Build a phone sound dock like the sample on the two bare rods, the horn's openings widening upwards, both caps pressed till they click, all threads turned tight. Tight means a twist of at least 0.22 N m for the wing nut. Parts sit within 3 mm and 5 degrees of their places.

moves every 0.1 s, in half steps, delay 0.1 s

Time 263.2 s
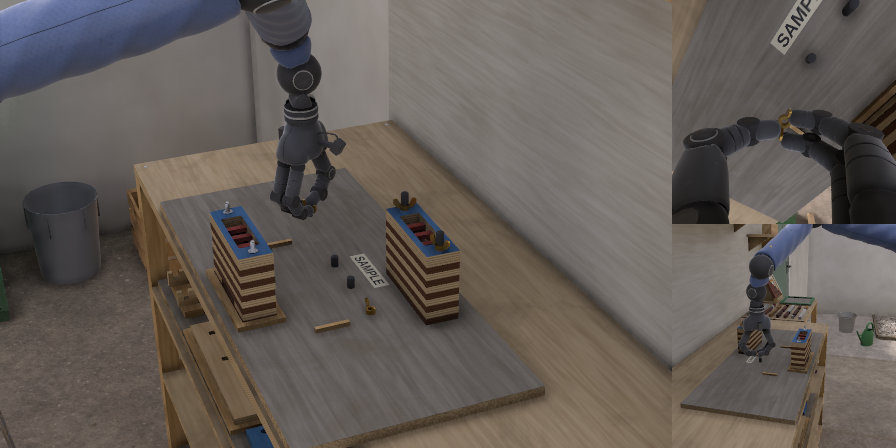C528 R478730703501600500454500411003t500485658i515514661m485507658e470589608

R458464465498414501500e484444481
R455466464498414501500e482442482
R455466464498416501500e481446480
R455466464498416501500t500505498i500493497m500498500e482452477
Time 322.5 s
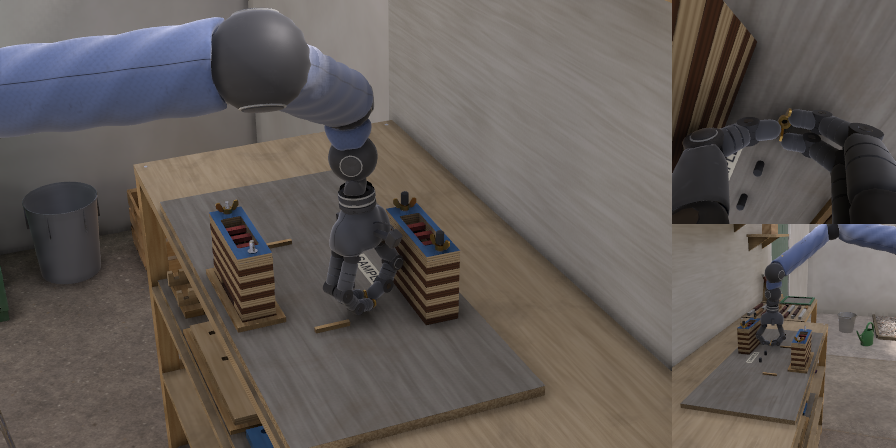C528 R506742646507600498428503431003t500485658i515514661m485507658e471601555

R454424497499438503500e481442480
R442446496498420505500e483454479
R439458493498414505500e483464479
R439462494498412505500i500493496m500499500e488492466
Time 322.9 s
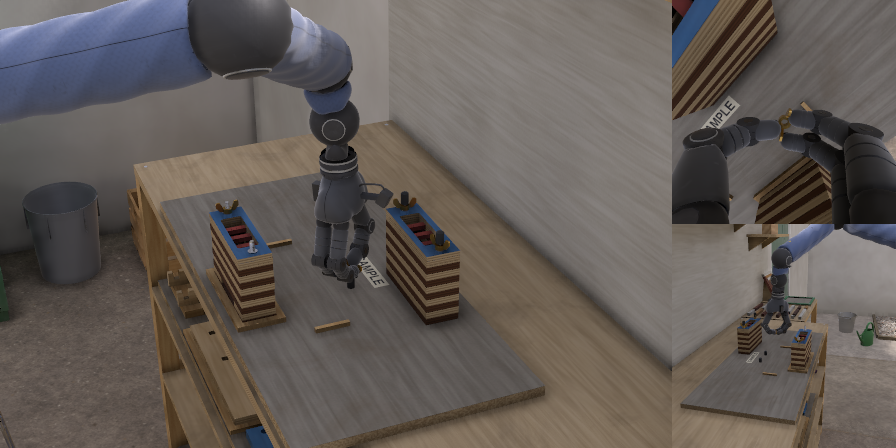C528 R496727645505600500468501405003t500485658i515514661m485507658e467590551

R438462495500412504500e489502461
R437462493500412504500
R437462493501414502500
R438460495501414502500
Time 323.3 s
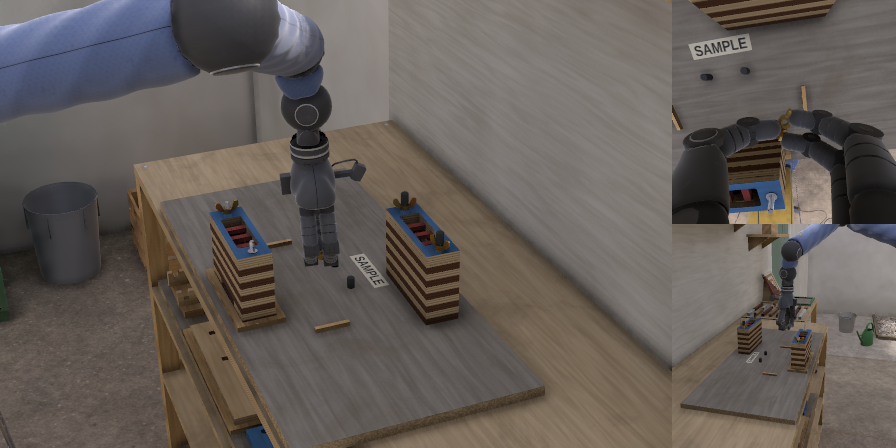C528 R484720643502600502530501405003t500484658i515514661m485507658e464587544

R439462494501414502500e482470477
R439462494501412502500e481468480
R439462494503412501500e479472476
R439464494503414501500e481478475
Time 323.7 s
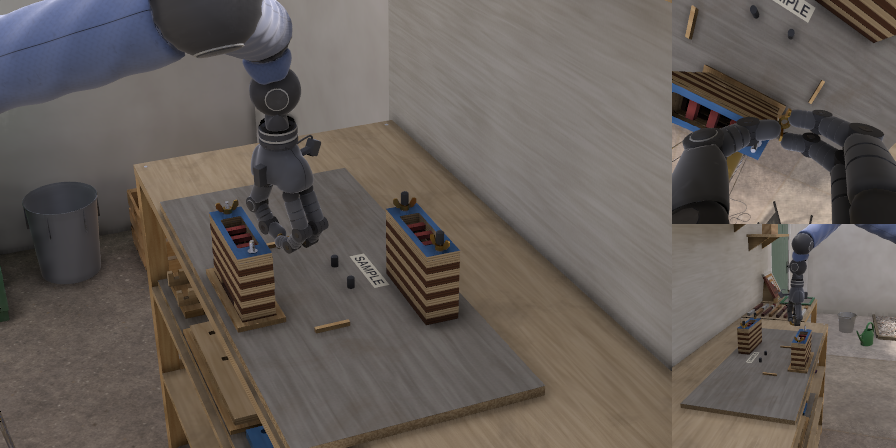C528 R471712642500600504581502441003t500484658i515514661m485507658e460580539

R442470496504420500500e483484474
R451486496503434501500e491492482
R473510498502462499500e500508494
R490524502500486500500e508518499
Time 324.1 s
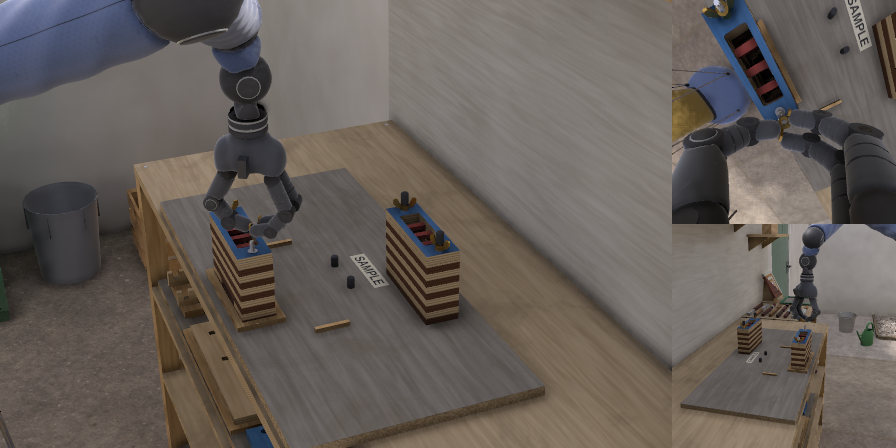C528 R461708641498600506599503490003t500484658i515514661m485507658e457577537

R496518502e506516500
hold
hold
hold
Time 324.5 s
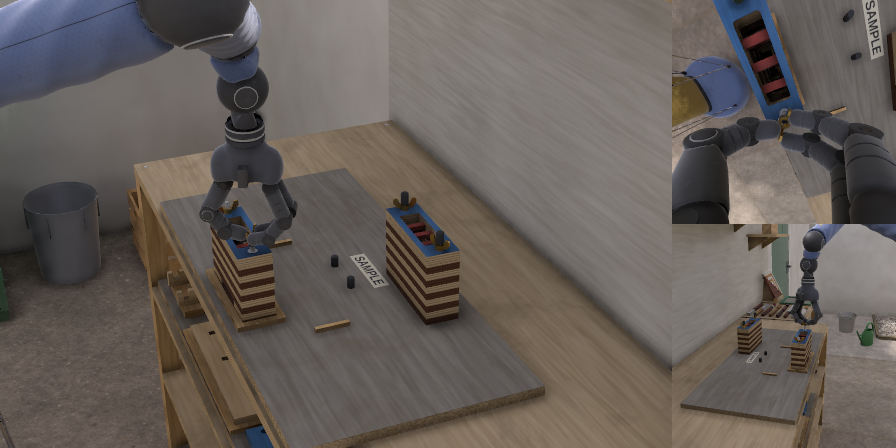C528 R460712641497600506600503493003t500484658i515514661m485507658e458579537

hold
hold
hold
hold
hold
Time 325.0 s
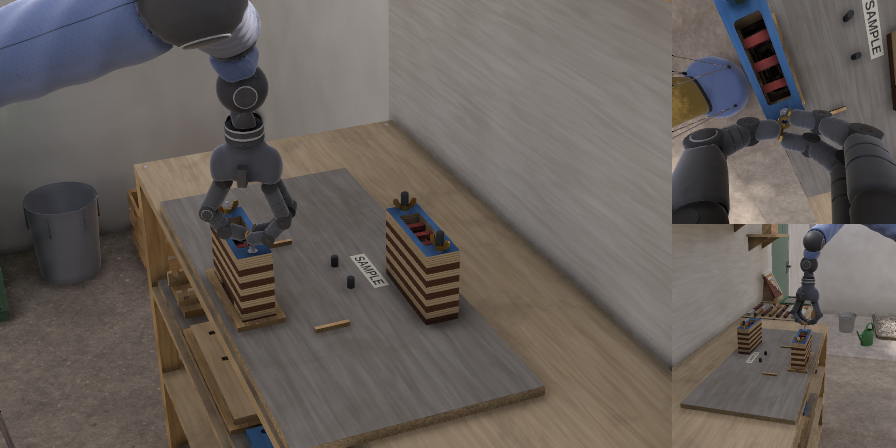C528 R460712641497600506600503492003t500484658i515514661m485507658e458579537

R497498503
R500498506
R500500504
R499500503t500504499
R496502502
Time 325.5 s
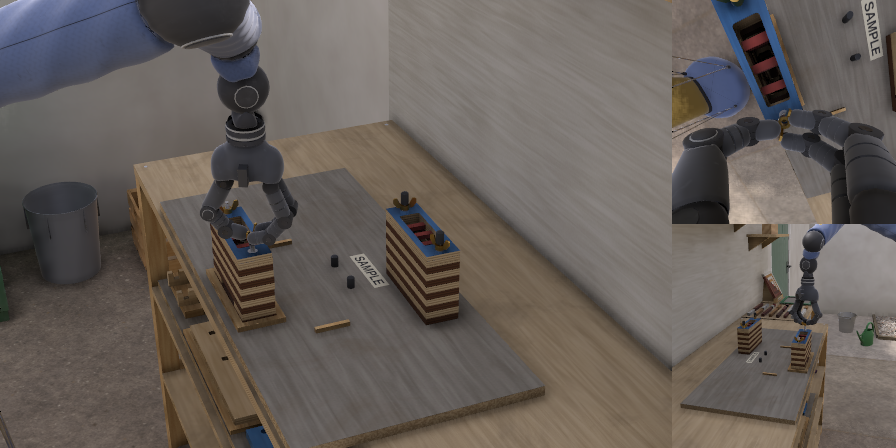C528 R461712641497600506600503492003t500484658i515514661m485507658e459579538

R496502502
R496504502
R498506501
R498508501
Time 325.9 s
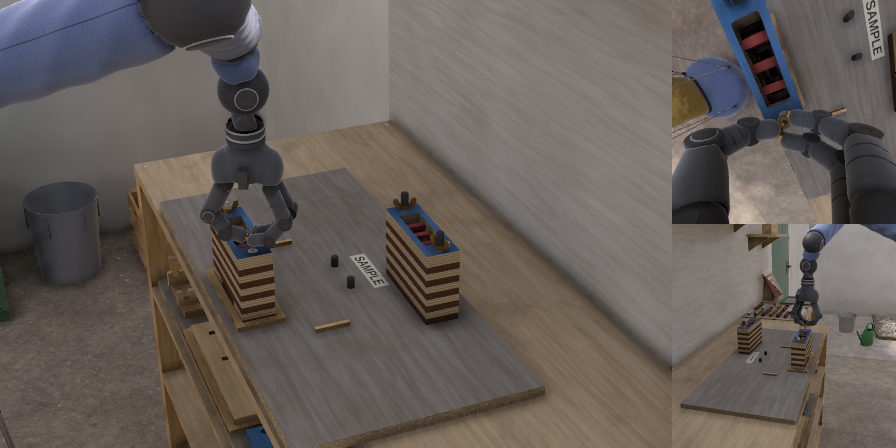C528 R461713641497600506600503492003t500485659i515514661m485506658e459580538

R498508501
R497506503
R497504503
R496502502
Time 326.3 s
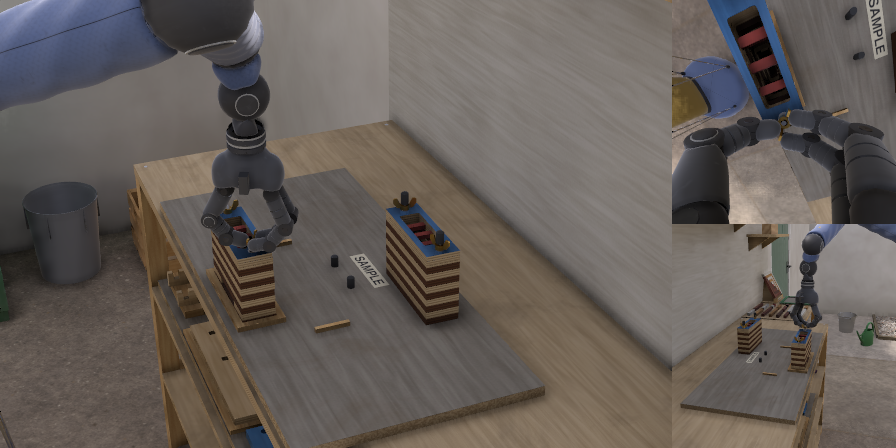C528 R461715641497600506600503492003t500485659i515514661m485506658e460581539

R498502501
R498502501
R496498502
hold
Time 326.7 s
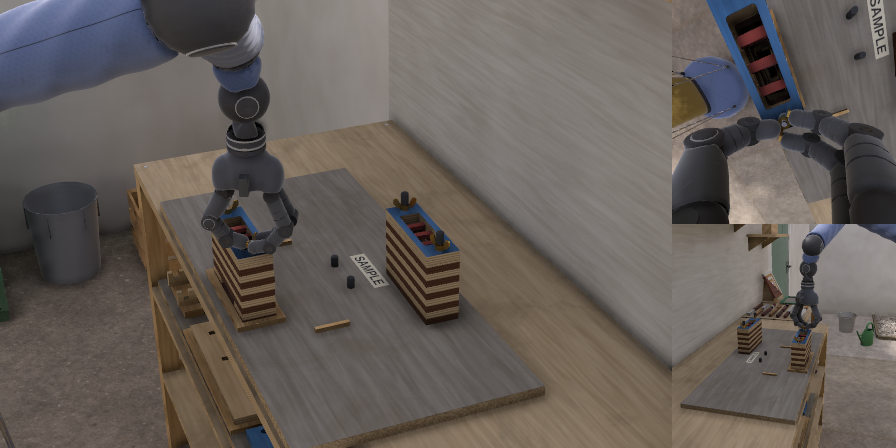C528 R461716641497600506600503492003t500485659i515514660m485506658e460581539

hold
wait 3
R497498503492500497500
R497496503487500495500i500492495
R497496503490500496500
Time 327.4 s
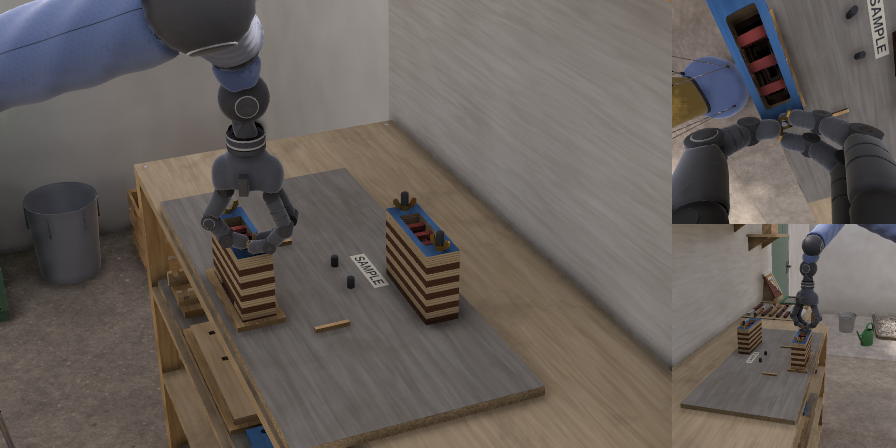C528 R461716641499600503600502492003t500485659i515514660m485506658e461579544

hold
R498498501
hold
R496498502500506500500
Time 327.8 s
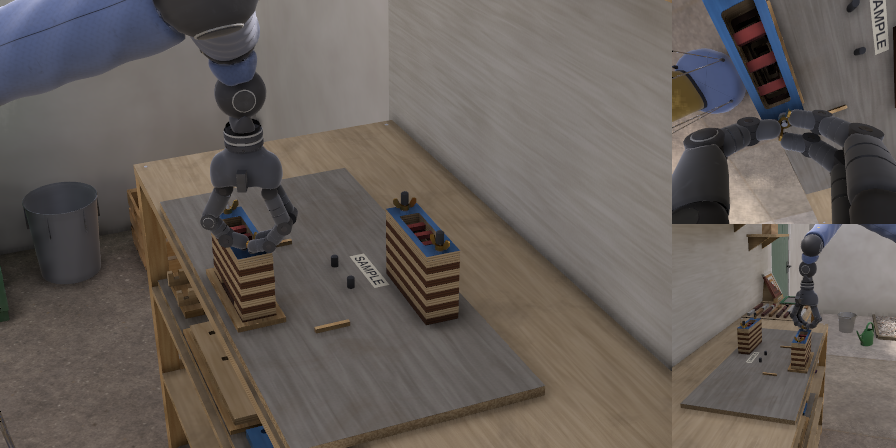C528 R461715641500600500600500492003t500485659i515514660m485507658e461579545

R494498502500540500500
R493498503500576500500e503512497
R493498505500594500500e505514496
R493498505500596500500e505516496
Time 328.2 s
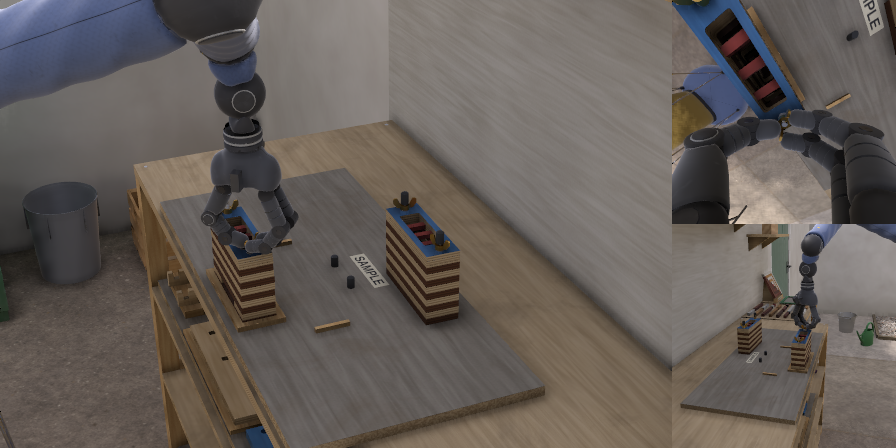C528 R460715641500600500591500458003t500485659i515514660m485507658e462580545

R494498507500596500500e505518496
R494498507500598500500e505518496
R495498509500598500500e506518498
R497498508500598500500e505516496
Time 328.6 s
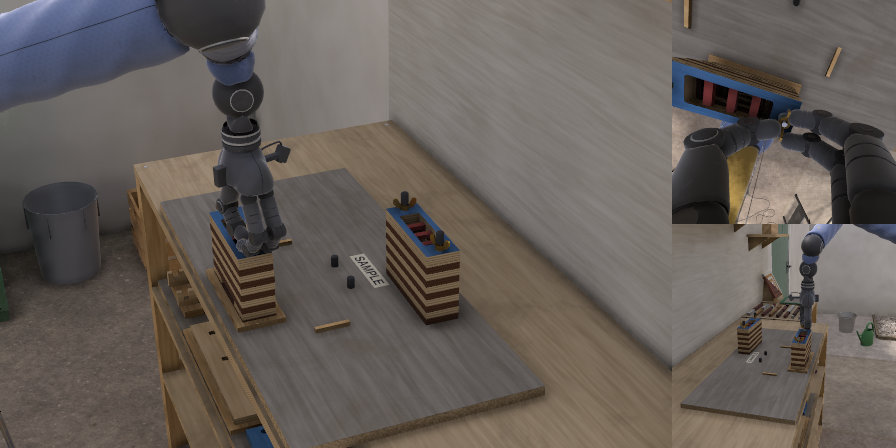C528 R459715642500600500541500409003t500485659i515514660m485507658e463583544

R497498508500598500500
R497498508500598500500
R499498507500598500500e505516496
R501498508500598500500
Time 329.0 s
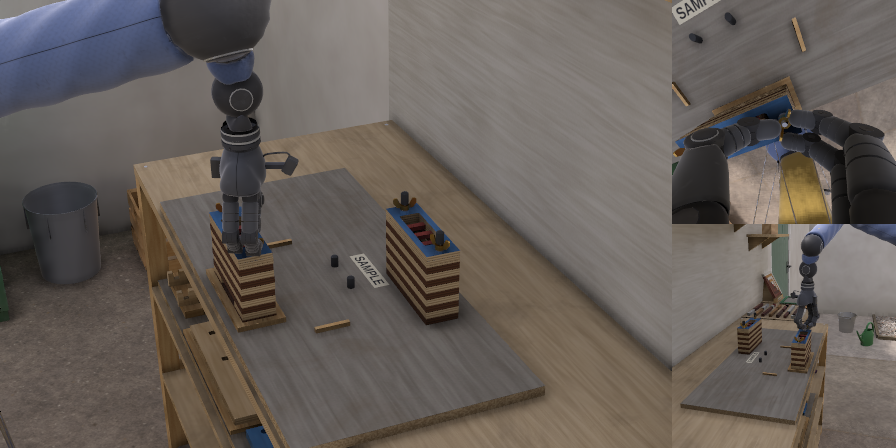C528 R459716643500600500472500404003t500485659i515515660m485507659e464586544

R501498508500598500500e505514496
R500498506500600500500e504514494
R502498506500600500500
R502498506501600502500e503516490
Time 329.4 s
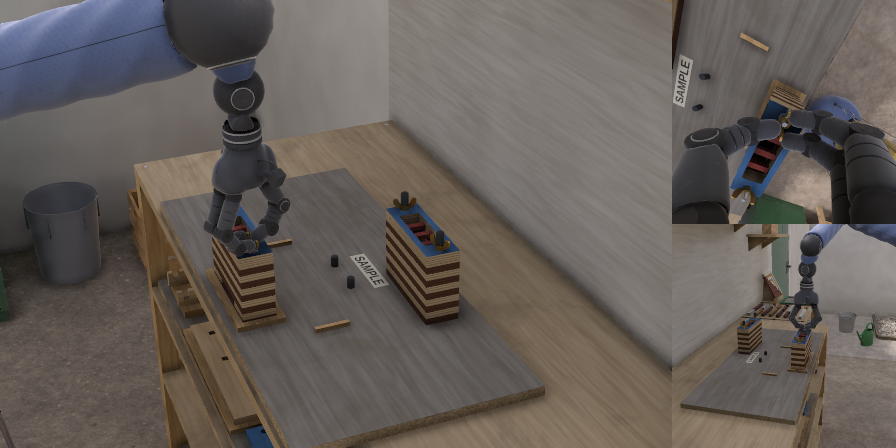C528 R460716644500600500416500446003t500485659i515514660m485507659e464588544

R504498505503602501500
R503498503500602500500
R503498501500602500500e501514493
R503498501500602500500
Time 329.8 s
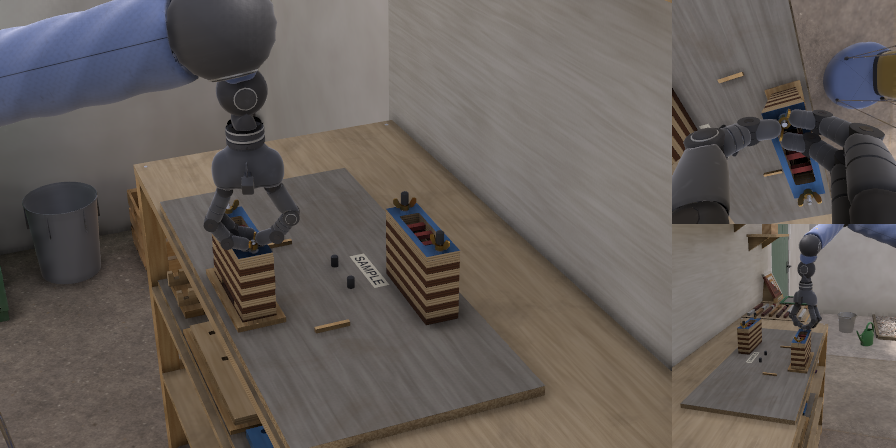C528 R461716644500600500401500517003t500485659i515514660m485507659e465591543

R502498499500602500500
R501498497500602500500e502516488
R501498497500602500500
R501498497500602500500e501514487
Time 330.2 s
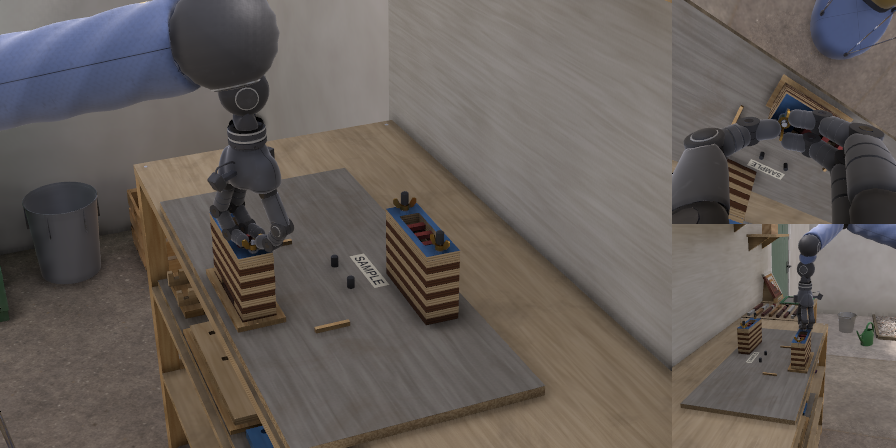C528 R462716644501600500439500579003t500484659i515514660m485507659e465593542

R500498496501600502500
R498498494501600502500e498514486
R498498494500602500500
R497498497500600500500e500514489
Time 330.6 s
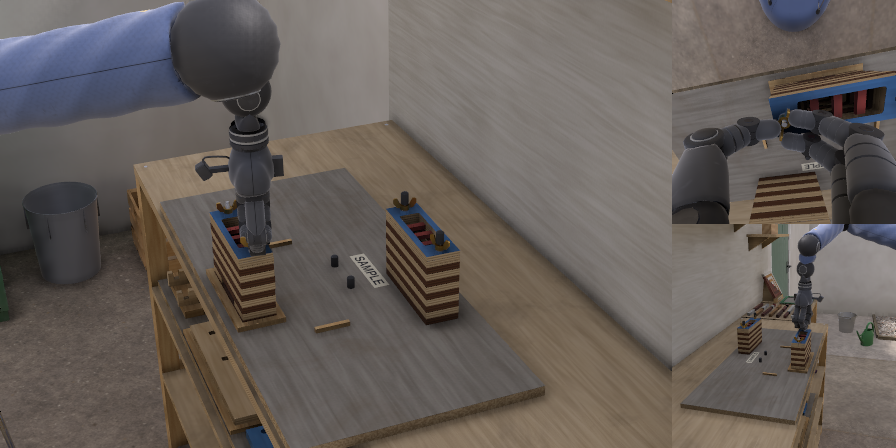C528 R462716643500600500507500600003t500484659i515514660m485507659e465595541

R496498495502598499500
R494498496502598499500e497510488
R494498496500598500500
R495498498500588500500
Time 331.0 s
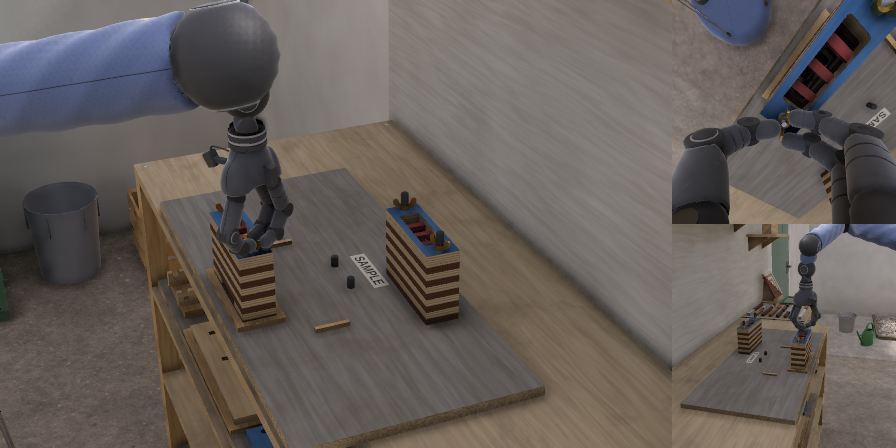C528 R462716642500600500571500571004t500484659i515514660m485507659e465597539

R496498500500554500500
R496498502500520500500
hold
hold
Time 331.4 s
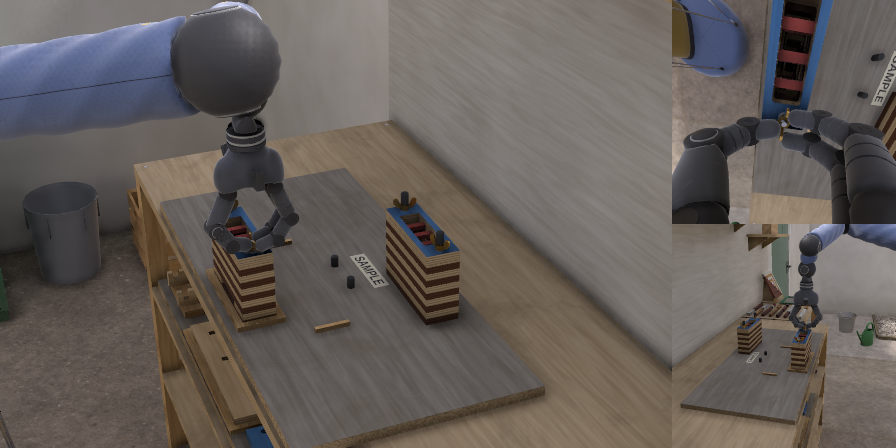C528 R461716642500600500590500544004t500484659i515514660m485507659e466599539

Rt500503499i500495498
R498498501t500501499i500499499m500499500e497490497
Rt500499500i500501500m500501500e496484500
Rt500497500i500503500m500503500
Rt500496500i500504500m500504500
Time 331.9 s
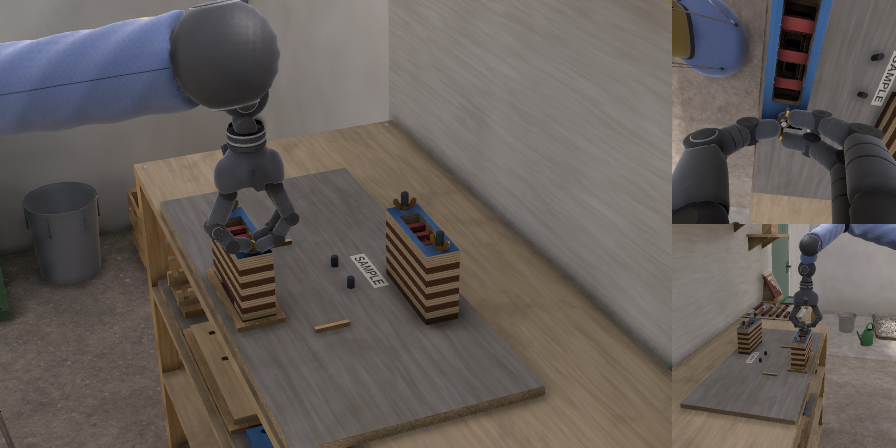C528 R462716641500600500590500544004t500484659i515514660m485507659e465596539

Rt500495500i500505500m500506500
Rt500497500i500503500m500509501
R496498502
Rt500500499
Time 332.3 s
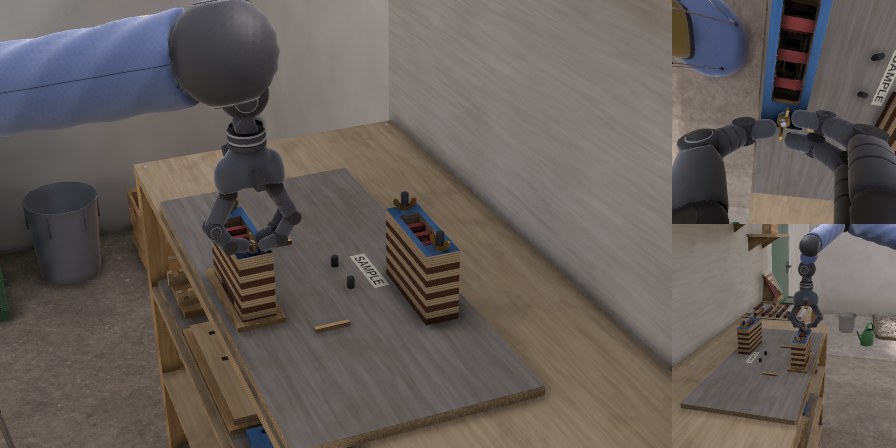C528 R462716641500600500590500544015t500479659i515519660m485515659e465596539

hold
R496494502m500501500
R496486502m500501500e494484496
R496476502500498500500e490470497
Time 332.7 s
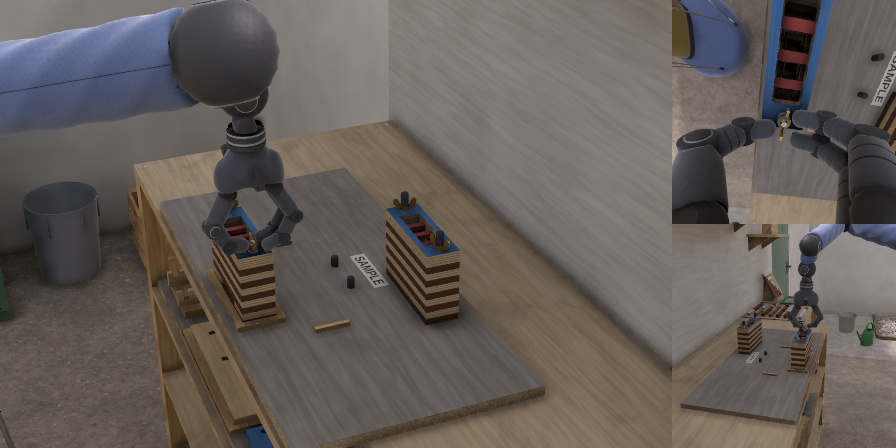C528 R462715641500600500590500544017t500479658i515519660m485518660e465595539

R495470504500488500500e491472499
R496472506500472500500e493480499
R497484508500442500500
R498492505500414500500
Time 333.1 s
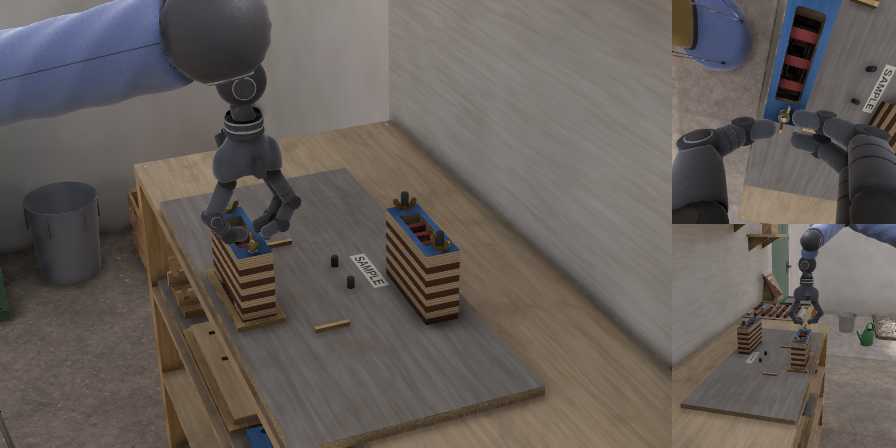C528 R461710642500600500578500563017t500479658i515519660m485519660e463589540

R497496503499402498500e497490503
R495496504499400498500
R493496505499398498500
R493498503498398501500e499496498
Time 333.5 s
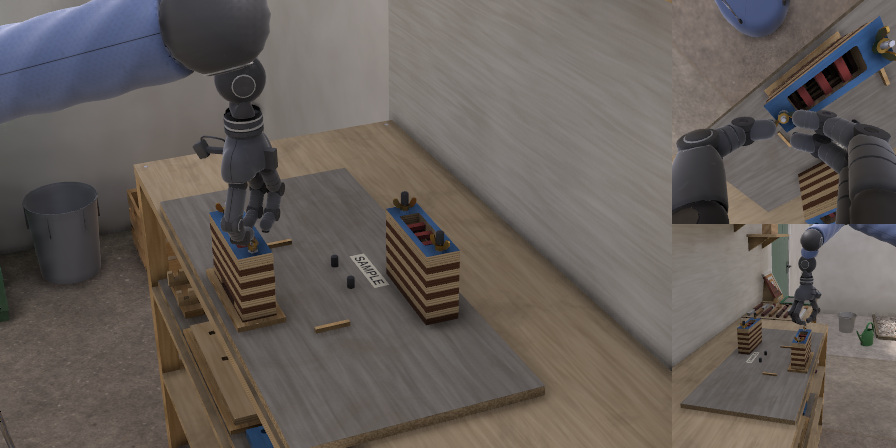C528 R461710643501600500517500599017t500479658i515519660m485519660e463587541

R494498500498400501500e497492499
R496498500500400500500
R496496500499400498500e496492495
R497496497499400498500
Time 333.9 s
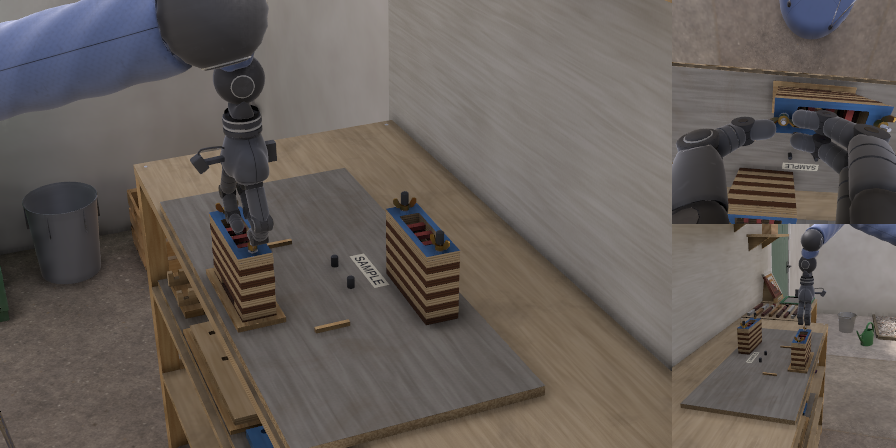C528 R460710643500600500447500585017t500479658i515519660m485519660e462585541

R497496497499402498500e495490493
R497498497500404500500
R499498498500406500500e495492493
R501498497500406500500e497504493
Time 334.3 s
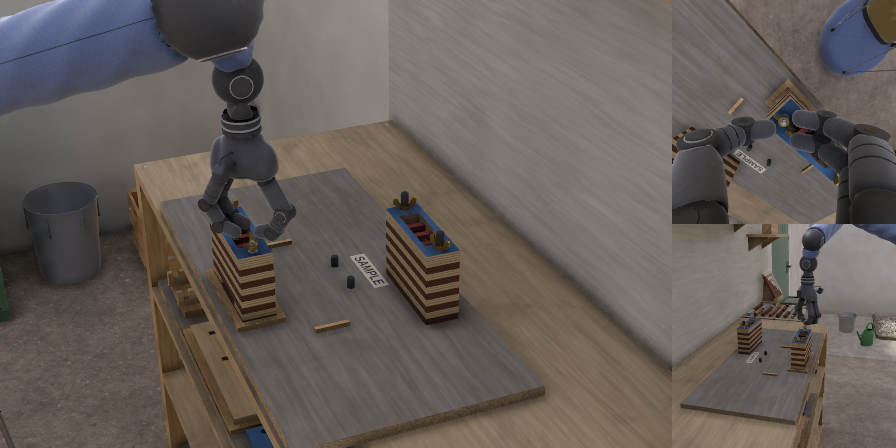C528 R460710642500600500405500530017t500479658i515519660m485519660e462583541

R502496499499406498500
R502498499499406498500
R504496500499404498500
R503496503500404500500
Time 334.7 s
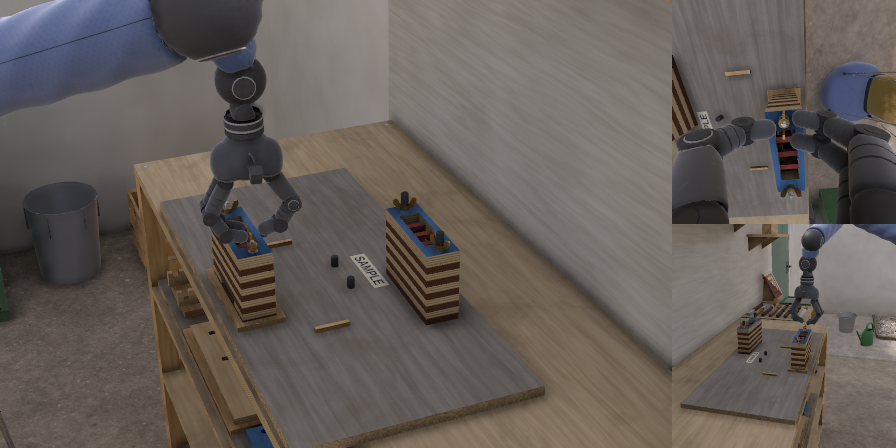C528 R462710641500600500407500462017t500479658i515519660m485519660e461583540

R502498506500404500500e499494503
R500498506499402498500
R500496506499402498500e498488505
R499498507500400500500
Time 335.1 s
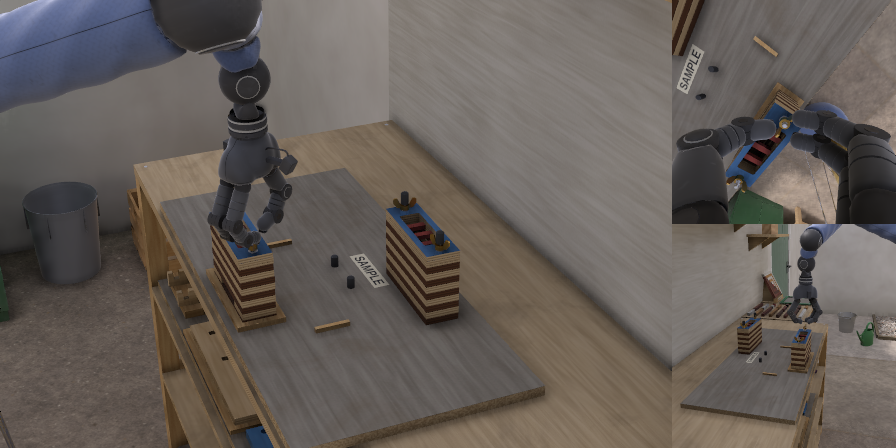C528 R463710642500600500454500411017t500479658i515519660m485519660e461581542

R499498507500400500500e499490507
R499498507500400500500
R497496508499400498500e497488510
R495496509499400498500
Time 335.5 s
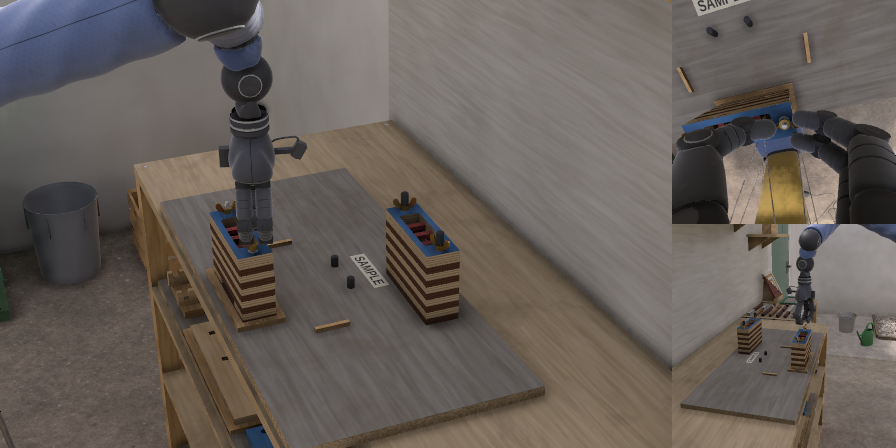C528 R463710643499600500525500403017t500479658i515519660m485519660e461578545

R493496509500400500500e497488510
R492498507500400500500e499486507
R491498506500400500500e499488507
R491498504500398500500e498490505
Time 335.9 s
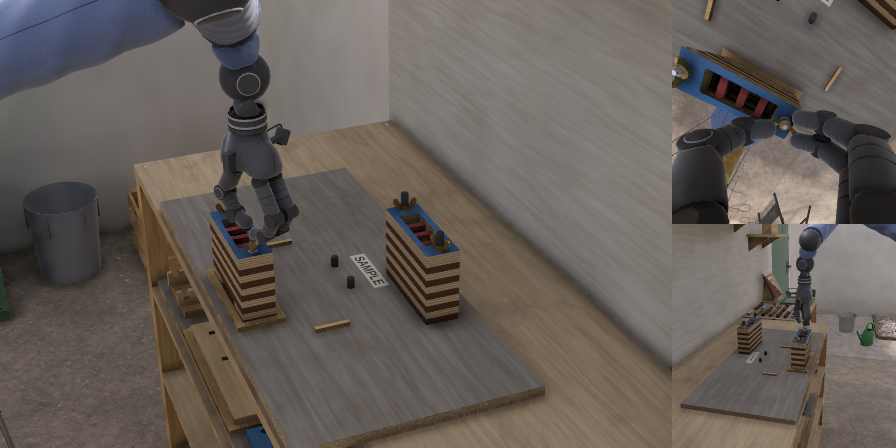C528 R462710645499600500583500444017t500479658i515519660m485519660e460574548

R491500504500398500500e497490503
R493508503499418498500e502498504
R494520502499456498500e508512503
R496524500500488500500e509518501
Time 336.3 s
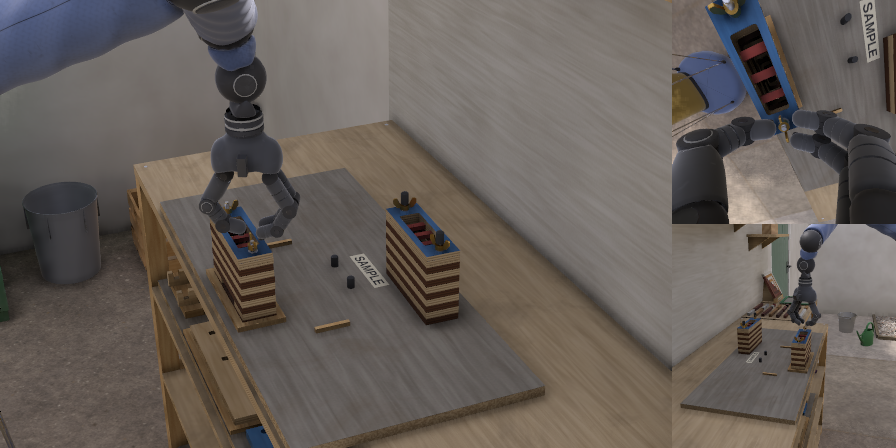C528 R461712645500600499600500497017t500479658i515519660m485519660e460574550

R498514501
hold
hold
hold
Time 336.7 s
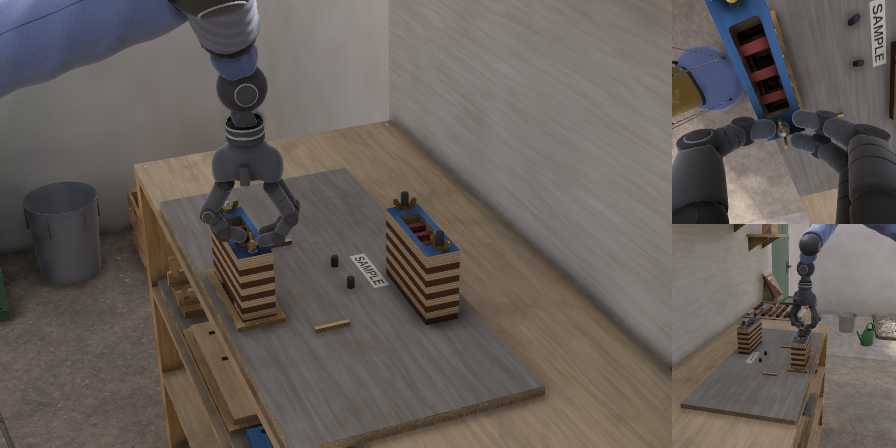C528 R461715645500600500600500497017t500479658i515519660m485519660e461575551

R500498500500540500500
R504500498500582500500e504520483
R505500496500602500500
R504498494500602500500e503520481
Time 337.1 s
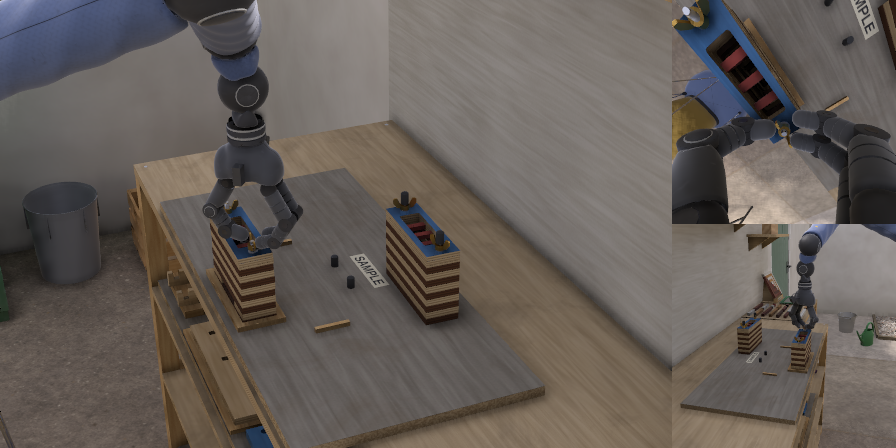C528 R462715645500600500588500452017t500479658i515519660m485519660e462577549

R502498495500602500500t500501500
R500498496500602500500e502518484
R500498496500602500500
R500498494500602500500e501518482
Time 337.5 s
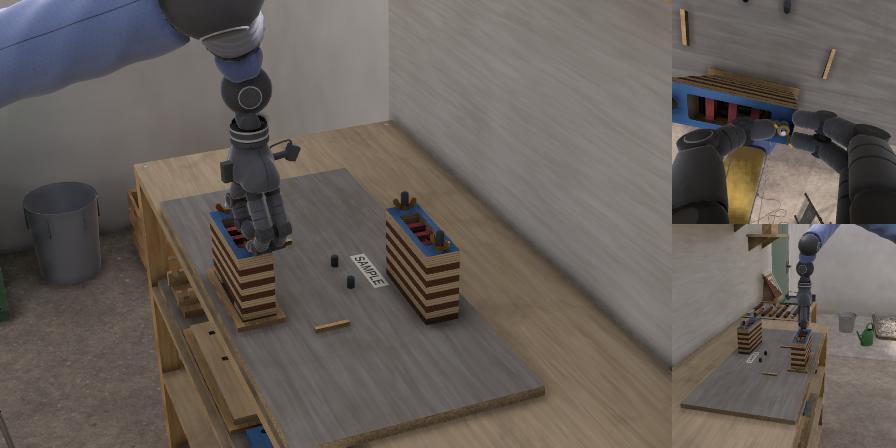C528 R463715643499600500533500406018t500479659i515519660m485519660e462581546

R498498494500602500500t500502500
R496498495500602500500
R495498493500600500500e501518482
R493498494500598500500e500512483
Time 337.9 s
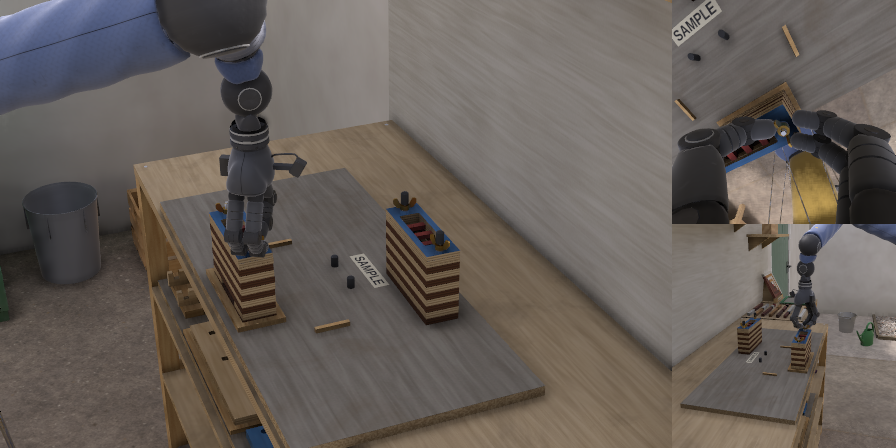C528 R463715642500600500461500408017t500479659i515519660m485519660e462584543

R491498495500598500500e500514489
R490498497500598500500e501518487
R490498497500598500500e502518484
R490498497500598500500e502516488
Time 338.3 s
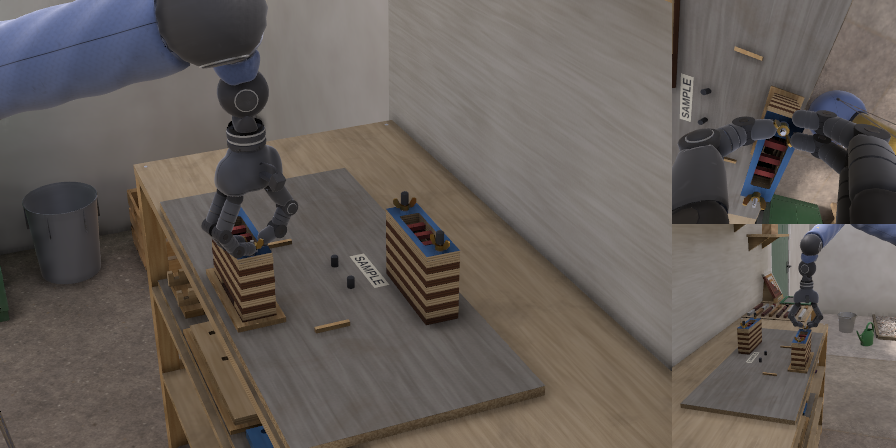C528 R461715641500600501410500456017t500479659i515519660m485519660e463586541

R491498499500598500500e503514490
R490498502500598500500t500501499e503514497
R490498502501598502500e502514495
R491498504501598502500e502516495
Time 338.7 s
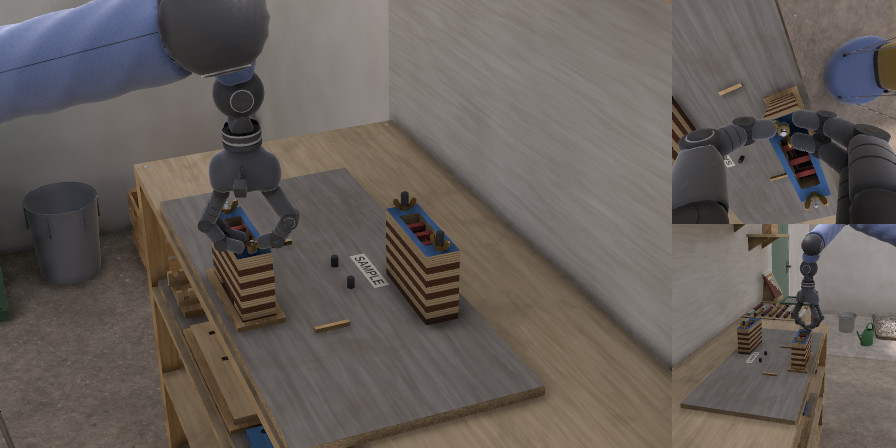C528 R460715641500600500403500525017t500480659i515519660m485519660e463588540

R491498504500598500500e504514498
R491498506500598500500e504514498
R492496507500598500500e504512500
R493496509500598500500e506516498
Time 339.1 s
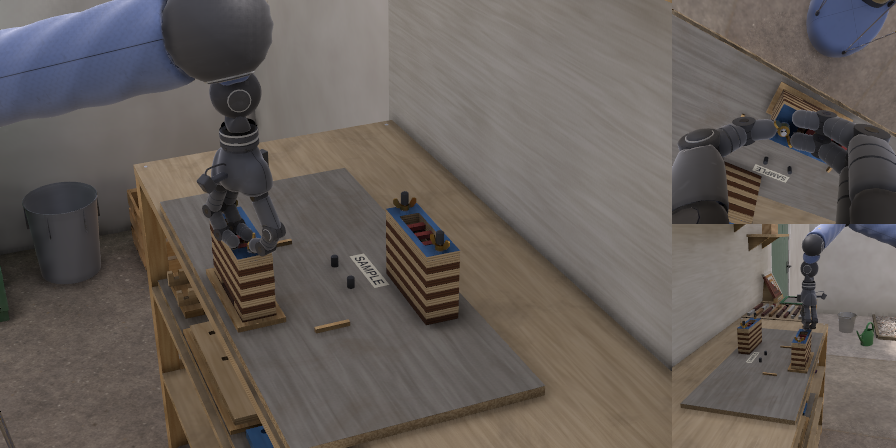C528 R459715642500600500443500582016t500480658i515519660m485519660e464590541

R495496509500598500500e504514500
R497498508500598500500e505514496
R497498510500598500500
R497498510500598500500e506514498
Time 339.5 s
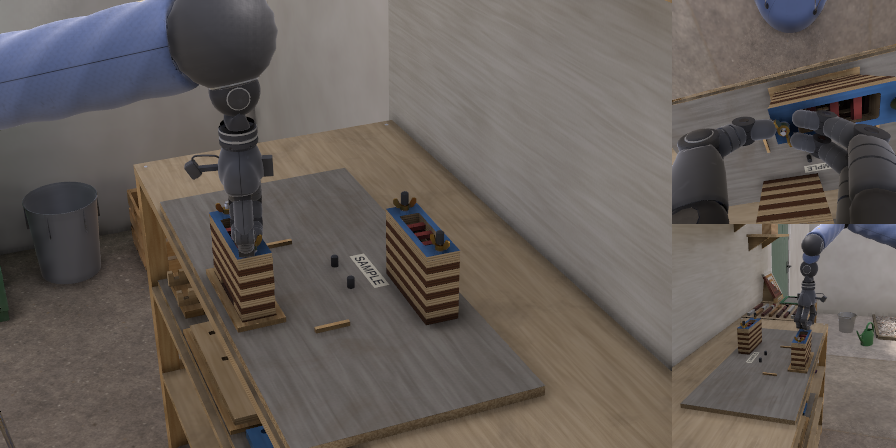C528 R459715643500600500511500599017t500479659i515519660m485519660e465593542

R499498509500598500500e504510498
R501498508500598500500e503510497
R503498507500600500500e504514498
R502496506500588500500e502514495
